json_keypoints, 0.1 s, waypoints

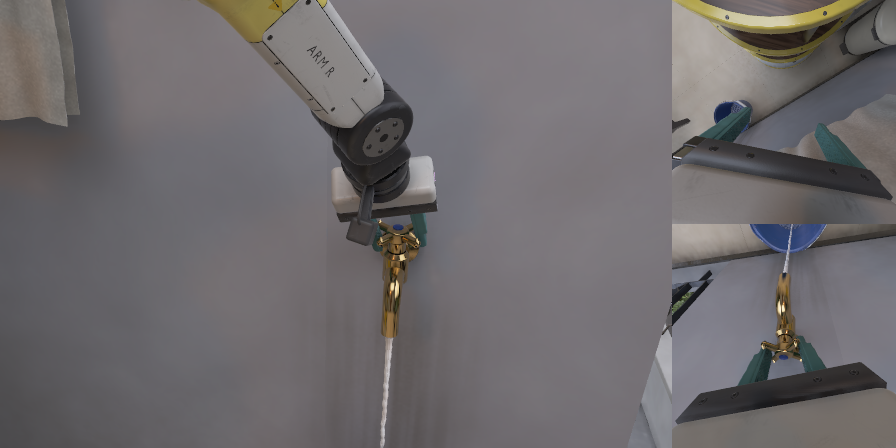R 849 -143 711, 50 30 -81, -72 66 -20, 44. L 418 118 939, 0 0 -100, 0 100 0, 110. Camera 346 -688 1127, 52 71 -48, 81 -59 1
{"right": {"points": [788.6, -179.6, 808.0, 871.9, -164.3, 717.2, 825.6, -122.1, 704.4]}, "left": {"points": [418.0, 117.7, 1058.9, 417.8, 182.9, 939.0, 417.7, 52.9, 938.9]}}

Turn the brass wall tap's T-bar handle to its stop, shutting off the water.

{"right": {"points": [780.8, -164.3, 807.1, 863.5, -164.2, 716.0, 833.8, -120.1, 705.3]}, "left": {"points": [417.8, 117.2, 1058.5, 417.7, 182.3, 938.5, 417.6, 52.3, 938.4]}}
